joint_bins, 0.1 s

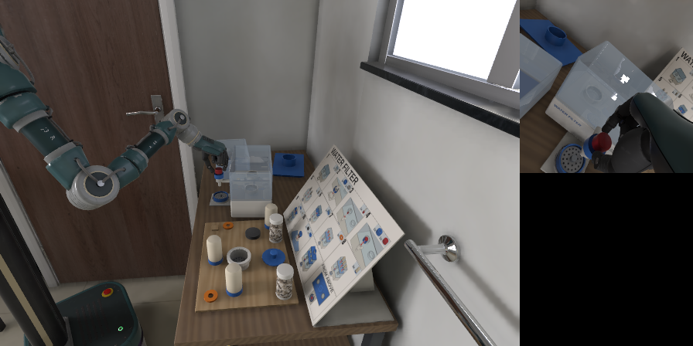R joints 19 28 -26 101 -2 -81 58, 574 -222 136, 10 -3 -99, 86 -50 10, 16, tips 15 25 124, 15 67 126, 7 44 63, -10 43 57, -22 41 51. Torso joints 793. Base. Camera 138 -1043 628, 53 70 -49, 80 -60 0

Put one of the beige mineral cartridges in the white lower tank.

131 129 130 134 131 120 125 54 128 129 128 128 128 128 127 129 129 128 127 131 129 127 131 128 128 128 128
